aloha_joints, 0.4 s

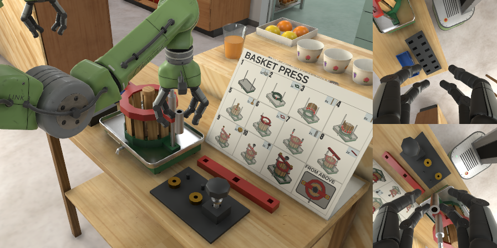R joints -9 -22 69 62 127 139 -10, 464 -139 215, 0 0 -100, -82 57 0, 53, tips 18 -34 147, 18 34 147, -18 15 149, -18 -17 150. L joints 31 -31 90 56 65 -153 11, 396 387 289, 0 0 -100, -92 39 0, 53, tips 18 34 147, 18 -34 147, -18 -18 147, -18 19 147. Torso joints 820. Base. Camera -22 -709 728, 54 61 -58, 75 -66 1
[0.541, -0.547, 1.573, 0.976, 1.127, -2.676, 0.188, 0.42, 0.018, 0.034, 0.147, 0.018, -0.034, 0.147, -0.018, -0.018, 0.147, -0.018, 0.019, 0.147, -0.150, -0.383, 1.205, 1.080, 2.211, 2.430, -0.177, 0.42, 0.018, -0.034, 0.147, 0.018, 0.034, 0.147, -0.018, 0.015, 0.149, -0.018, -0.017, 0.150, 0.820, 0.000, 0.000, 0.000]

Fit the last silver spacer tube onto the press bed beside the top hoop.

[0.540, -0.545, 1.571, 0.976, 1.126, -2.675, 0.188, 0.42, 0.018, 0.034, 0.147, 0.018, -0.035, 0.147, -0.018, -0.018, 0.147, -0.018, 0.018, 0.147, -0.377, -0.417, 1.331, 1.053, 2.102, 2.576, -0.199, 0.42, 0.018, -0.034, 0.147, 0.018, 0.035, 0.147, -0.018, 0.001, 0.144, -0.018, -0.004, 0.145, 0.820, 0.000, 0.000, 0.000]
